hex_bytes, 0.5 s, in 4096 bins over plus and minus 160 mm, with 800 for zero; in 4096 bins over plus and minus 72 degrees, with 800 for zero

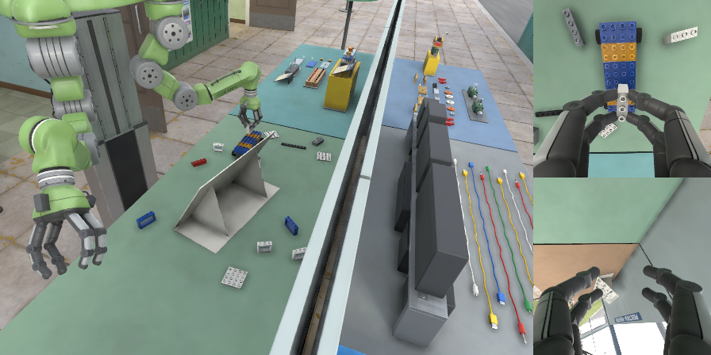R -342 523 390, 29 67 -69, 94 -34 5, 60, tips 18 -38 146, 18 38 147, -18 38 147, -18 -38 147. L -44 760 1393, 0 100 -1, -92 1 40, 9, tips 19 13 144, 18 -12 144, -18 -13 144, -18 12 144. Base. Camera 880, 3 61 79, 100 -5 0

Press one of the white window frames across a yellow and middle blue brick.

8028058028008008008668008008008008008008008008008008008007A78C08A47FC7F7799FFF7F180C80D800800800800800800800800800800800800
